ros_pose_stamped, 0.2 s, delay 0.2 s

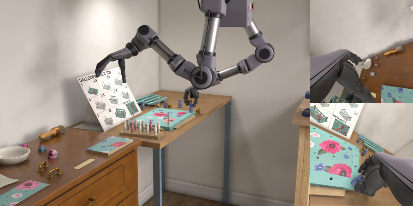R 244 -324 71, 5 2 -100, 86 -50 3, 32, tips 15 23 124, 23 70 125, 5 70 125, -11 40 61, -27 39 54. L 466 288 316, 12 34 -93, -88 -40 -26, 96, tips 15 12 123, 26 -105 124, 5 -106 125, -16 -106 122, -40 -102 103. Base. Camera -216 1869 604, 29 -93 -23, -96 -29 -1
right_pose: {position: {x: 0.2437, y: -0.3236, z: 0.0705}, orientation: {x: 0.866, y: 0.499, z: 0.025, w: 0.005}}
right_gripper: {position: 0.0324}
right_thumb: {thumb_x: 0.0149, thumb_y: 0.0228, thumb_z: 0.1243}
right_index: {index_x: 0.0226, index_y: 0.0703, index_z: 0.1252}
right_middle: {middle_x: 0.0050, middle_y: 0.0701, middle_z: 0.1253}
right_ring: {ring_x: -0.0114, ring_y: 0.0405, ring_z: 0.0612}
right_little: {little_x: -0.0274, little_y: 0.0389, little_z: 0.0542}
left_pose: {position: {x: 0.4655, y: 0.2879, z: 0.3156}, orientation: {x: -0.837, y: 0.517, z: 0.038, w: 0.177}}
left_gripper: {position: 0.0960}
left_thumb: {thumb_x: 0.0150, thumb_y: 0.0120, thumb_z: 0.1231}
left_index: {index_x: 0.0259, index_y: -0.1054, index_z: 0.1244}
left_middle: {middle_x: 0.0050, middle_y: -0.1062, middle_z: 0.1253}
left_ring: {ring_x: -0.0161, ring_y: -0.1063, ring_z: 0.1217}
left_little: {little_x: -0.0397, little_y: -0.1020, little_z: 0.1032}
base: {forward: 0.0000, left: 0.0000, turn_left: 0.000}

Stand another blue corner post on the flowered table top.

right_pose: {position: {x: 0.2439, y: -0.3235, z: 0.0915}, orientation: {x: 0.866, y: 0.499, z: 0.025, w: 0.005}}
right_gripper: {position: 0.0328}
right_thumb: {thumb_x: 0.0150, thumb_y: 0.0225, thumb_z: 0.1243}
right_index: {index_x: 0.0228, index_y: 0.0715, index_z: 0.1250}
right_middle: {middle_x: 0.0050, middle_y: 0.0705, middle_z: 0.1252}
right_ring: {ring_x: -0.0114, ring_y: 0.0400, ring_z: 0.0660}
right_little: {little_x: -0.0273, little_y: 0.0375, little_z: 0.0595}
